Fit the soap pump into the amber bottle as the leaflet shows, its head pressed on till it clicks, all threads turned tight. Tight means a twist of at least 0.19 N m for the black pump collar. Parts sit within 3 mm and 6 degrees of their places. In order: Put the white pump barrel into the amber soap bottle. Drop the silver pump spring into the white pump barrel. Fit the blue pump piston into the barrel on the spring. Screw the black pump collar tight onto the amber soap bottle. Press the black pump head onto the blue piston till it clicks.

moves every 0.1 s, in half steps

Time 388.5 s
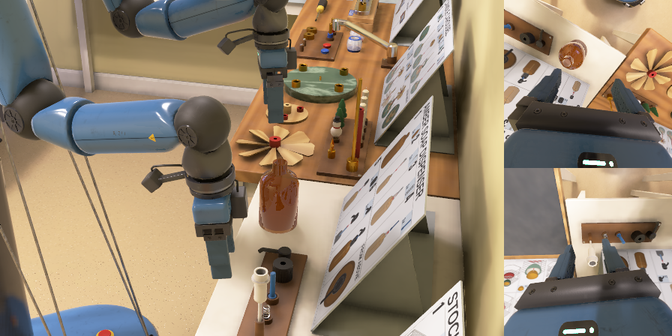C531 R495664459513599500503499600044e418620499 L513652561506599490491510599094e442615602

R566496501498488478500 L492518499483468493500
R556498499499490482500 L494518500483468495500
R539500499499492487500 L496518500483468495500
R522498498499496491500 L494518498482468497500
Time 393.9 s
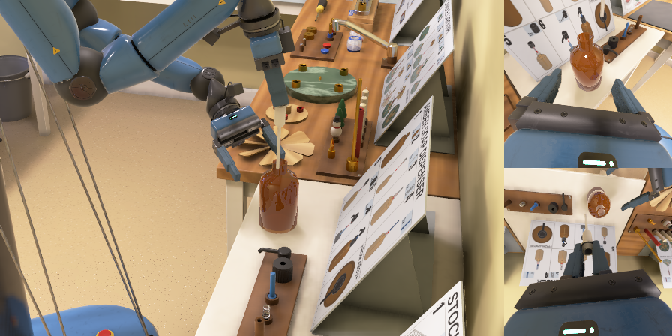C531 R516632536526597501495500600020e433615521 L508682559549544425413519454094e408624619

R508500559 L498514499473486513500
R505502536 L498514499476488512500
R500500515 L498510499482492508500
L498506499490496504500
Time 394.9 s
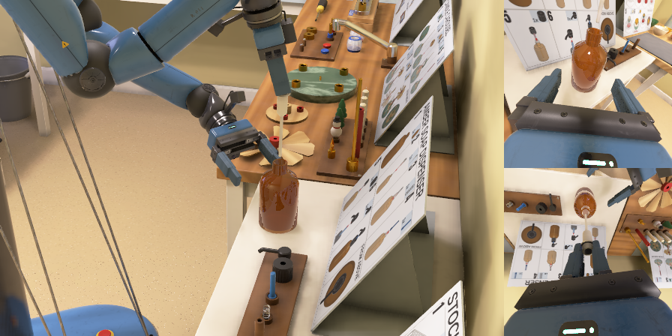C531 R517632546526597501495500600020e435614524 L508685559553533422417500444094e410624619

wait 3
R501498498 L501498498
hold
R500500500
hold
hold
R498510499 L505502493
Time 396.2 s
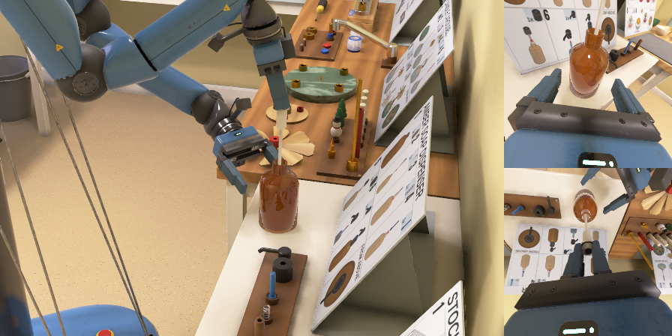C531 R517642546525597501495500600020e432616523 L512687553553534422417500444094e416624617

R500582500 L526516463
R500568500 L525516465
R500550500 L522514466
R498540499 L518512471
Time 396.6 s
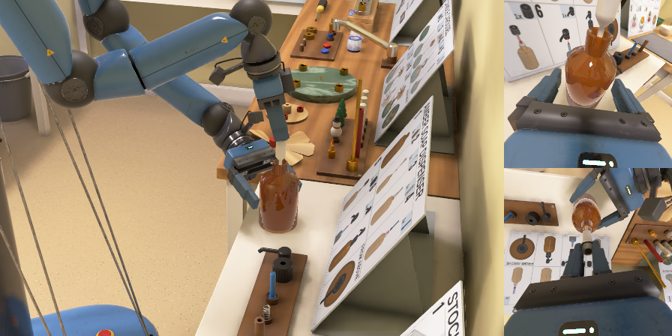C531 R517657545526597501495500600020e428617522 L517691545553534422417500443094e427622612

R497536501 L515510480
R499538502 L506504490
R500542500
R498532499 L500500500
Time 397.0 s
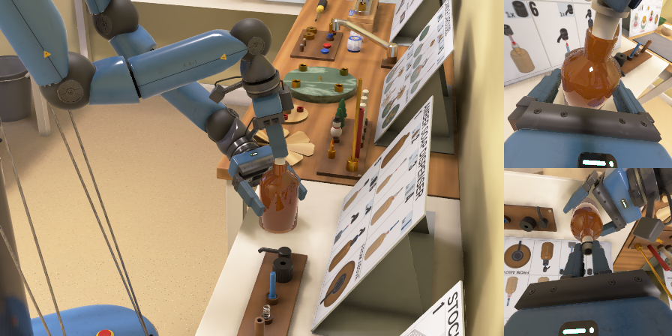C531 R517666545526597501495500600020e426618522 L519692542553534422417500444094e431621610

R498520499
R500510500
hold
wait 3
R500500500500500500512 L500498500500500500460
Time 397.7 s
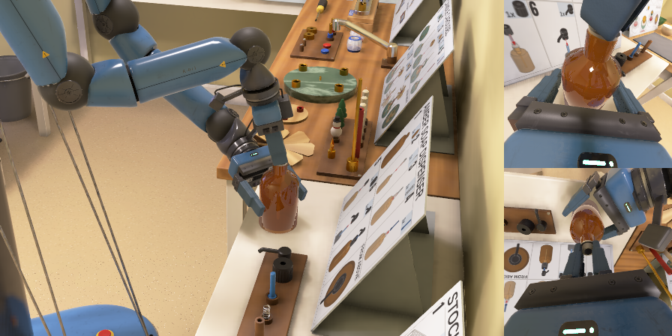C531 R517669545526597501495500600020e426618522 L519692542553534422417500444094e431620610

L500498500500500500460
L500500500500500500460
hold
L500500500500500500460
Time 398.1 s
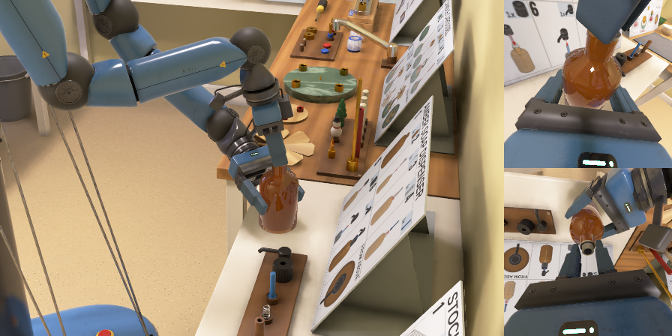C531 R517669545526597501495500600029e426618522 L519692542553534422417500444080e431620610

L500500500500500500490
L500500500500500500490
L500500500500500500490
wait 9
R500486500
R500474496
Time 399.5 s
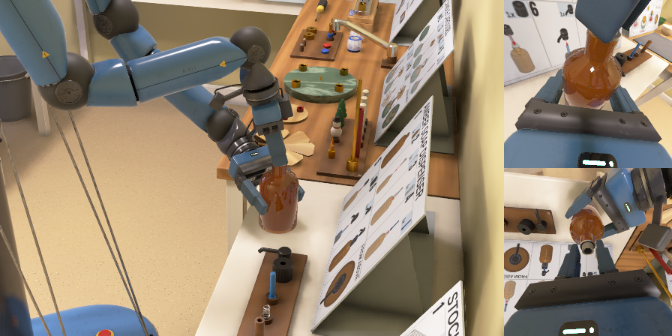C531 R517668545526597501495500600032e426618522 L519692542553534422417500444080e431620610

R497472480501502503500
R496478457500506504500
R494490431500506506500
R491504410501508509500
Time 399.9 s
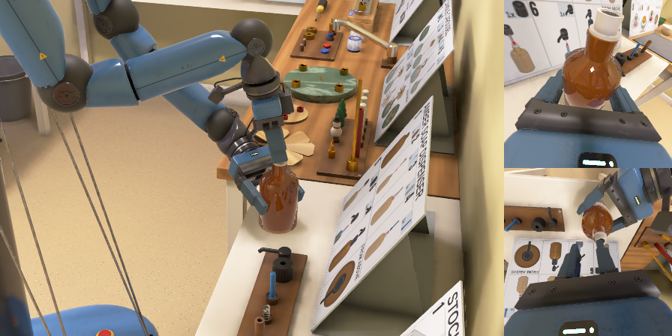C531 R516663536523597501498499600032e426619519 L519692542553534422417500444080e431620610

R488518400501508509500
R489524399501508509500
R490528401499510508500
R490530401499510508500
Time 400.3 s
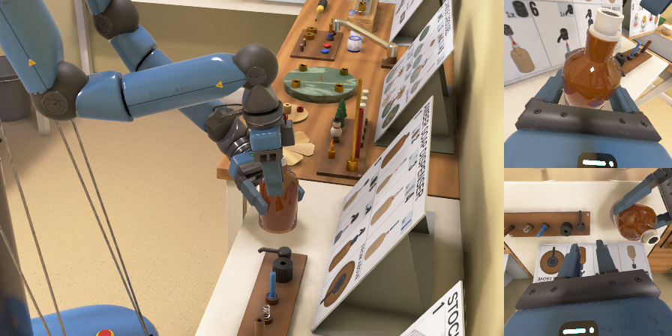C531 R514668514516599500505499600032e425619513 L519692542553534422417500444080e431620610

R490532401501508509500
R490532401501508509500
R490532401499510508500
R490532403499510508500
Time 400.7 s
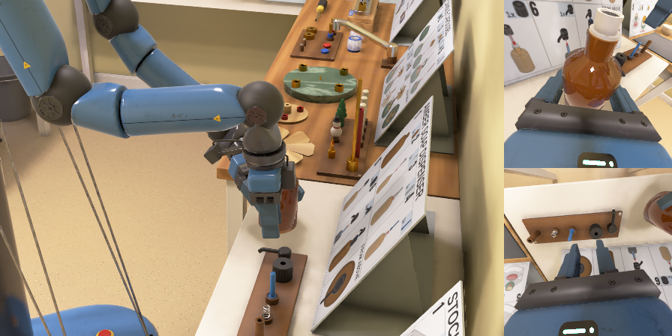C531 R512674495511599500511498599032e427618507 L519692542553534422417500444080e431620610

R491536406499510508500
R490542412499508508500
R494554435499508508500
R495562459501508509500
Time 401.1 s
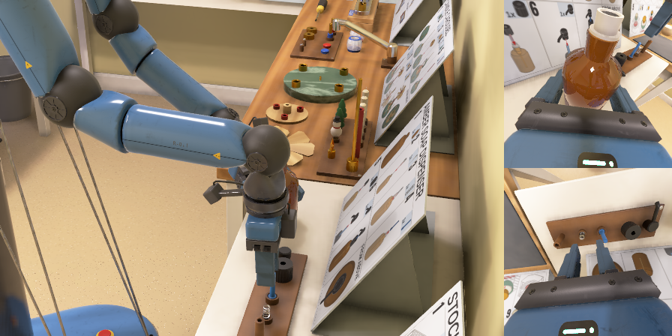C531 R510685474503600500519499598032e433615499 L519692542553534422417500444080e431620610

R497550481500506506500
R500532496499504502500
R500516500
hold
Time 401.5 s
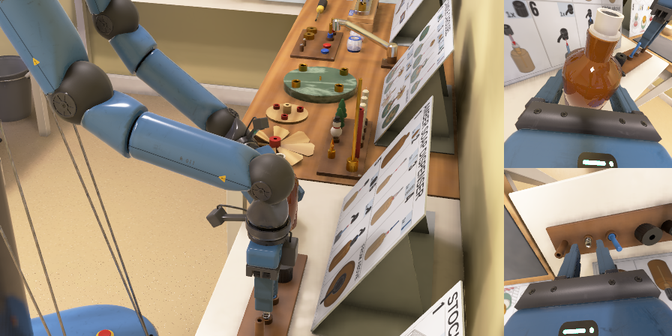C531 R509693471500600500522500598032e437612497 L519692542553534422417500444080e431620610

hold
hold
hold
R499510502
R499520502
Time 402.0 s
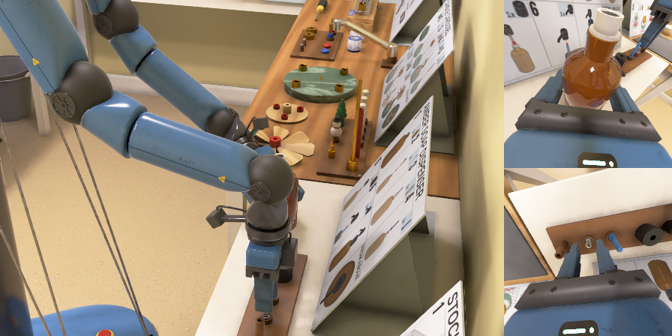C531 R509694472500600500522500598032e437612497 L519692542553534422417500444080e431620610

R499524502
R500522500
hold
R502502501
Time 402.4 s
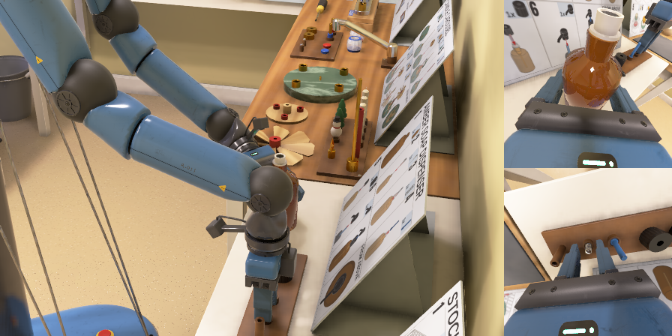C531 R509699472500600500522500598032e439611497 L519692542553534422417500444080e431620610

R500500500
R500500500500500500477
hold
hold
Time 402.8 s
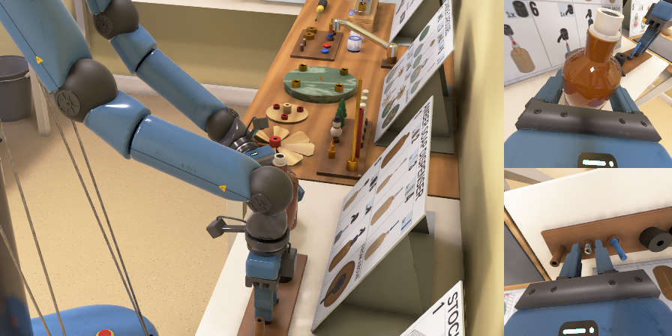C531 R509699472500600500522500598021e439611497 L519692542553534422417500444080e431620610

hold
hold
hold
hold
R500500500500500500497
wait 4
R500488500
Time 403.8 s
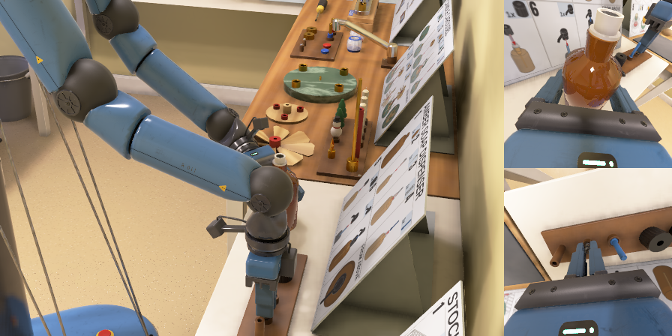C531 R509699472500600500522500598011e439611497 L519692542553534422417500444080e431620610

R500472500
R500450500
R500428500
R499412502
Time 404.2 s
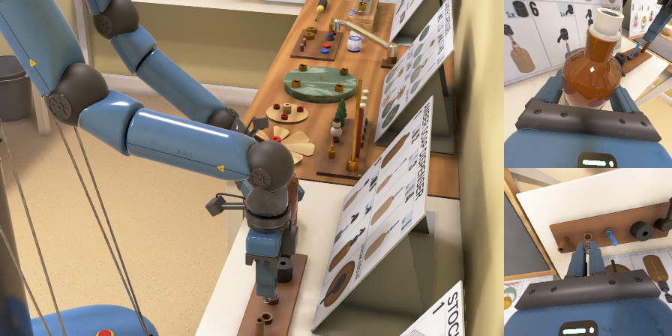C531 R509688472501600500522500598011e435613498 L519692542553534422417500444080e431620610

R501408509
R503420531
R506438554
R508456577
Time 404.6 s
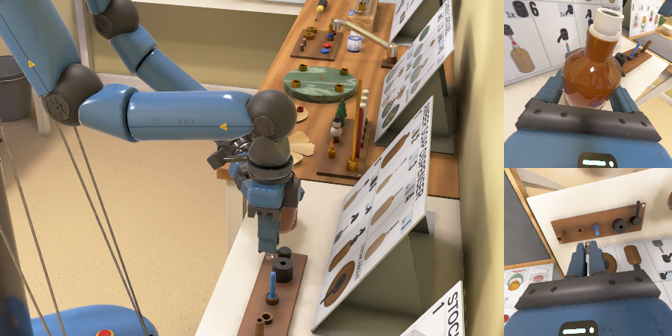C531 R510671478501600500522500598011e433615501 L519692542553534422417500444080e431620610

R510470593
R510478599
R510478599
R510476597
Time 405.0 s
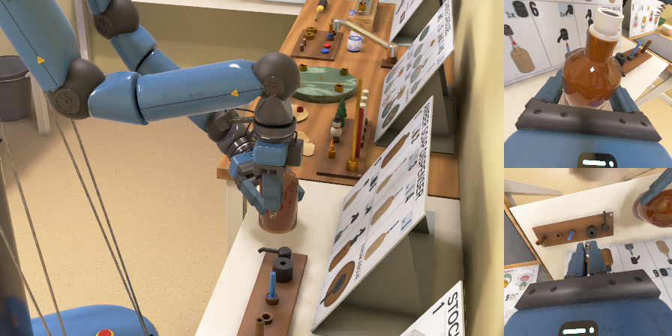C531 R512664502500600500522500598011e433616508 L519692542553534422417500444080e431620610

R510476597
R510476597
R510478597
R510482599
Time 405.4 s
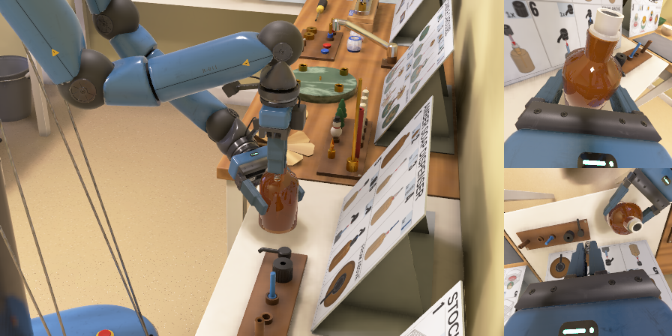C531 R515659524500600500522500598011e436614515 L519692542553534422417500444080e431620610

R510486599
R509492590
R509498579
R507500559
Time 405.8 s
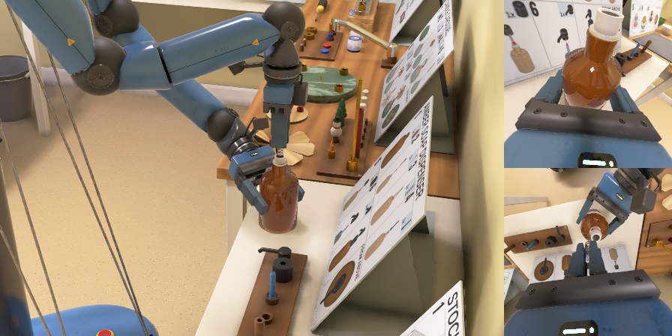C531 R516658543500600500522500598011e439612523 L519692542553534422417500444080e431620610

R503500536
R500500515
hold
hold
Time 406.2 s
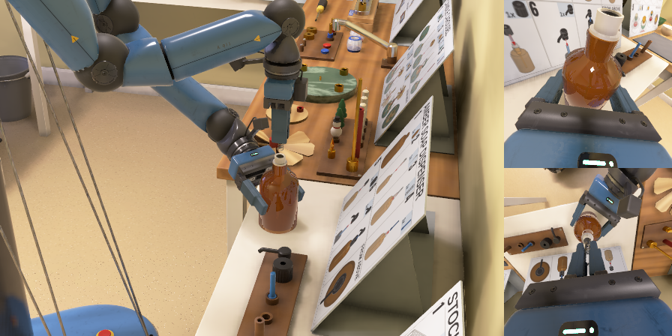C531 R517658546500600500522500598011e440611525 L519692542553534422417500444080e431620610

R501500498
hold
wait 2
R500506500
R499514497
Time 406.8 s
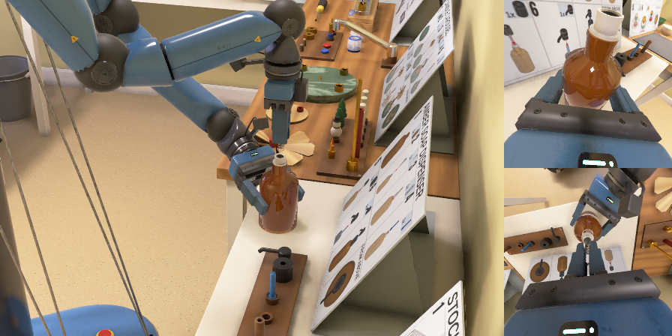C531 R517658546500600500522500598011e440611525 L519692542553534422417500444080e431620610

R499516497
R500514500
R500516500
R500520500
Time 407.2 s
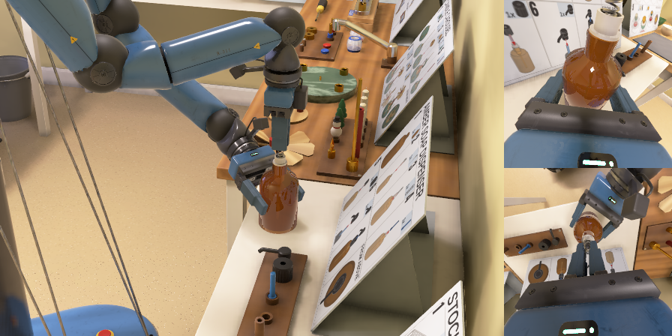C531 R517662545500600500522500598011e440611524 L519692542553534422417500444080e431620610

R500520500
R500518500
hold
R500502500
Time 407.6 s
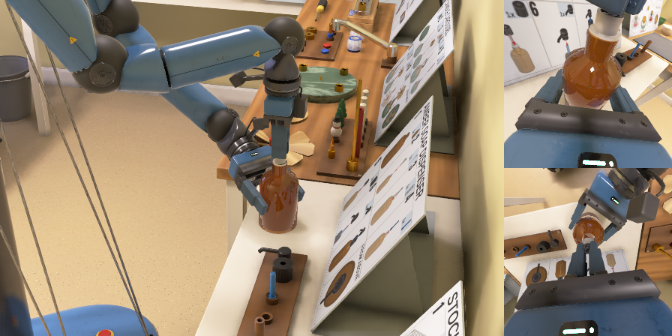C531 R517666545500600500522500598011e440612524 L519692542553534422417500444080e431620610

hold
hold
R499500502499500502512
hold
hold
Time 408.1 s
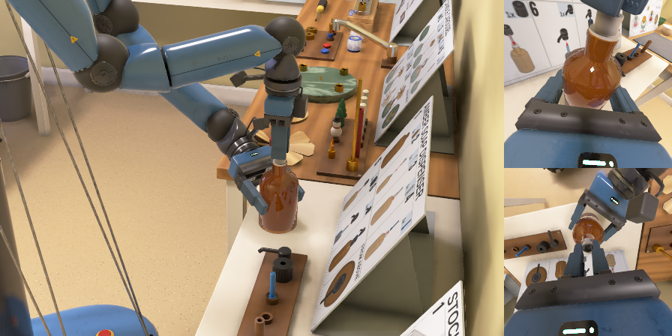C531 R517666545500600500522500598023e440611525 L519692542553534422417500444080e431620610

hold
hold
hold
R499488497
R500476494500500500505
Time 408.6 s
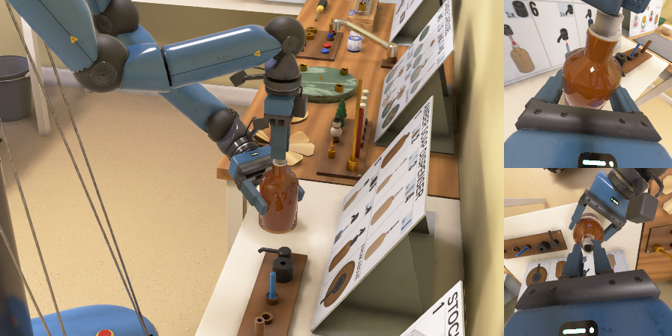C531 R517665545500600500522500598023e440611525 L519692542553534422417500444080e431620610

R498474478
R497476460
R494490435
R494502413
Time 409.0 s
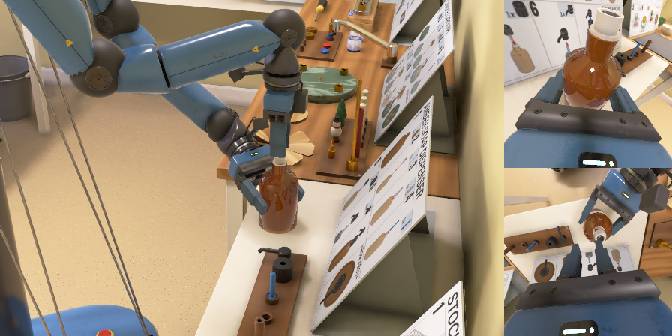C531 R516661536500600500522500598028e439612521 L519692542553534422417500444080e431620610

R492514402
R494520403
R494526403
R491528404
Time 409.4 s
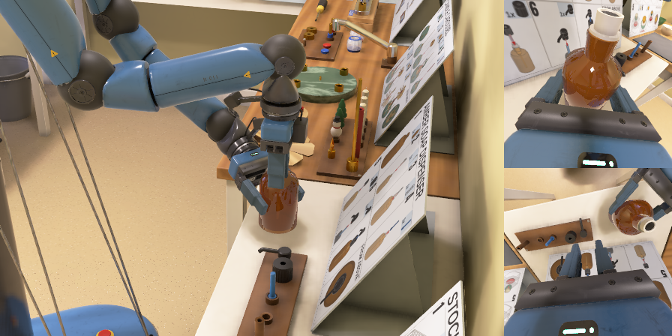C531 R515665515499600500522500598028e436615513 L519692542553534422417500444080e431620610

R491528404
R493528405
R494532407
R494540413
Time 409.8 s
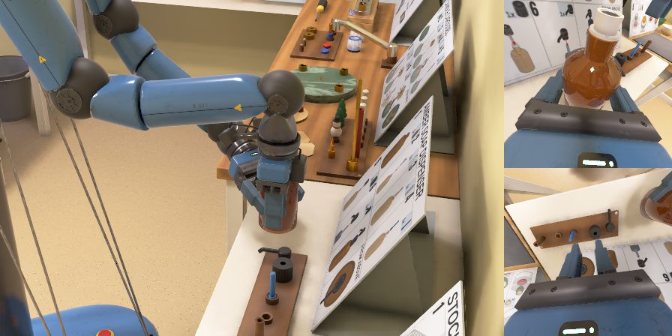C531 R513671496499600500522500598028e435615506 L519692542553534422417500444080e431620610

R494552435
R496560462
R499550482
R500532494501500498500
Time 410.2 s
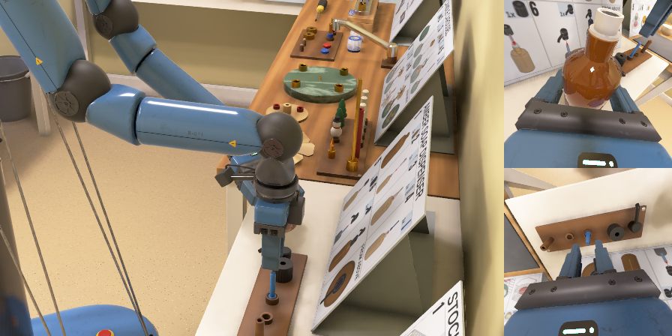C531 R512682484499600500522500598028e436614502 L519692542553534422417500444080e431620610

R500514500
hold
R499500502
hold
hold
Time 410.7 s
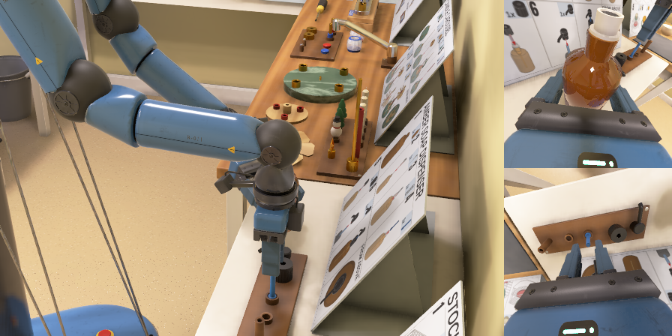C531 R512685484500600501522499598028e436614502 L519692542553534422417500444080e431620610

R500508500
R499518502
R499530502498500499500
R500538500
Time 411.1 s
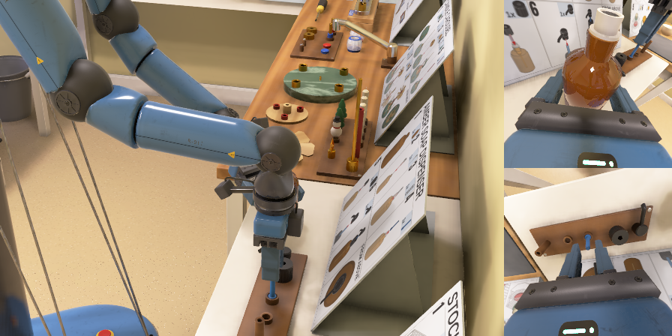C531 R512689484500600500522500598028e436614502 L519692542553534422417500444080e431620610

R500534500
R502522501500500500500
R502510501
hold
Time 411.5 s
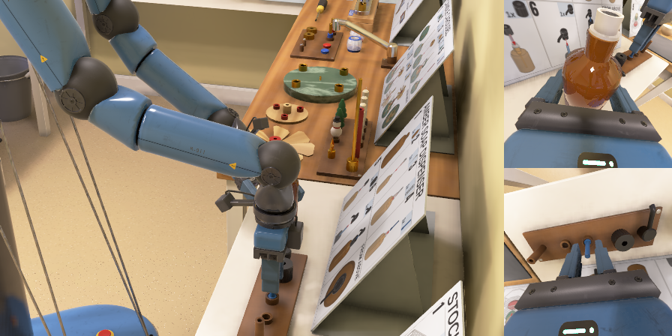C531 R512695484500600500522500598028e438613502 L519692542553534422417500444080e431620610

hold
R498500499500500500478
hold
hold
hold
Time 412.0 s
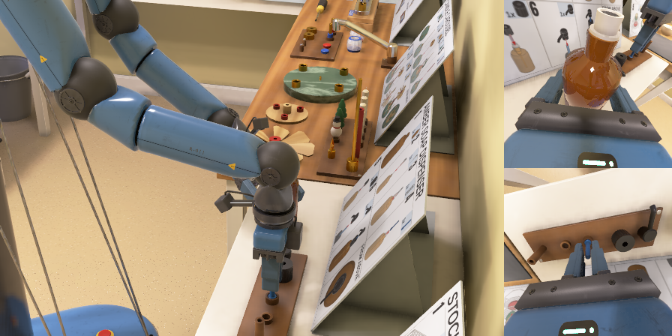C531 R512695484500600500522500598010e438613502 L519692542553534422417500444080e431620610

hold
hold
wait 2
R500488500
R500472500
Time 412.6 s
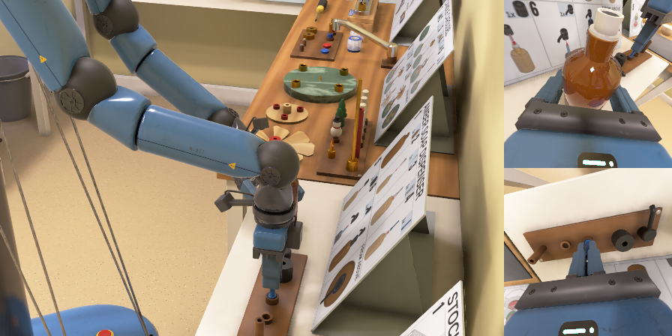C531 R512694484500600500522500598008e437613502 L519692542553534422417500444080e431620610

R500450500
R502430501
R501414503
R501408509
